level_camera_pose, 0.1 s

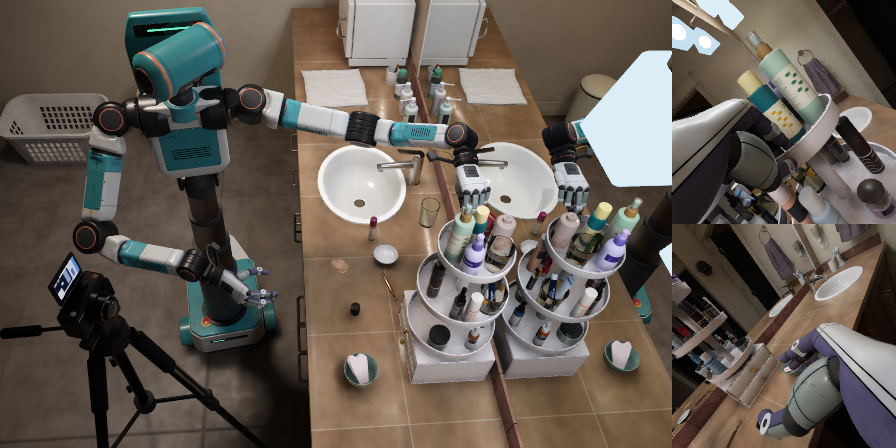R -138 1339 911, 88 29 37, 38 5 -92, 63, tips 15 8 122, 21 87 123, 4 87 123, -12 87 119, -27 88 105. L 385 1092 967, 6 84 -54, -9 54 83, 3, tips 15 -41 122, 23 -61 122, 7 -58 123, -8 -29 65, -17 -31 57. Camera 1602, 3 76 65, 100 -4 0
R466835478588529537538505408063t500500500i500500500m500500500r500500500l500500500 L596773492506584446491554583003t500500500i500500500m500500500r500500500l500500500

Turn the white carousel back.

R465835478588529537538505408064t500499500 L597773492505584446493555583000t501490496i499504499m499504498r500500499l500500501
